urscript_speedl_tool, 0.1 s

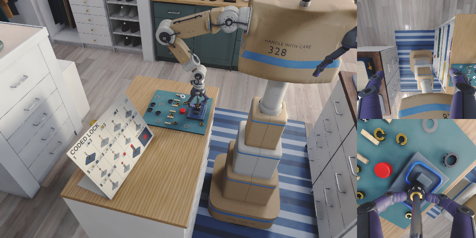R 105 1001 1111, 0 100 0, 93 0 37, 31, tips 0 -25 130, 0 22 131. L 491 446 630, 0 100 -1, -98 0 22, 126, tips 0 75 146, 0 -74 147. Base. Camera 1062, 0 70 71, 100 1 0

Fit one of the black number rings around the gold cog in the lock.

speedl(in_tool([0.007, 0.001, -0.029, 0.00, 0.00, 0.00]), a=5) # right
rq_move(179) # right
set_thumb([0.000, -0.011, 0.002]) # right
set_index([0.000, 0.017, 0.003]) # right
speedl(in_tool([0.000, 0.000, 0.000, 0.00, 0.00, 0.00]), a=5) # left
rq_move(0) # left
set_thumb([0.000, 0.000, 0.000]) # left
set_index([0.000, 0.000, 0.000]) # left
set_base([0.000, 0.000, 0.00])
